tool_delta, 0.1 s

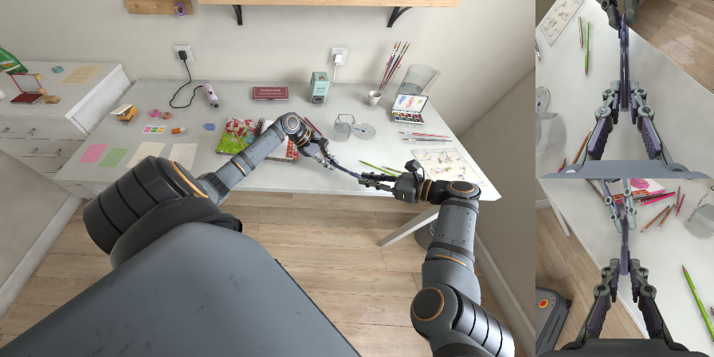R 332 527 372, -67 47 58, 63 -5 78, 15. L 237 541 451, 76 61 -21, -55 43 -72, 12. Camera 592, 0 82 58, 100 0 0

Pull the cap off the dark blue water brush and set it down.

R501500502500500500513 L499500498500499499488
